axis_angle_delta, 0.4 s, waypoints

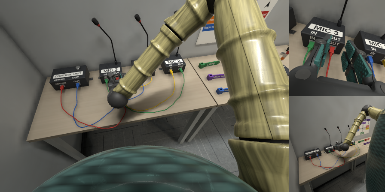R 674 143 97, 91 17 -37, 18 -98 -1, 35. Base. Camera 125 -1 635, 61 -1 -79, -1 -100 0

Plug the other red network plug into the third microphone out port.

position: -5.5 -3.8 7.2; rotation: -0.19 0.98 0.08 8.9; gripper: 11.0
base: 0.0 0.0 0.0
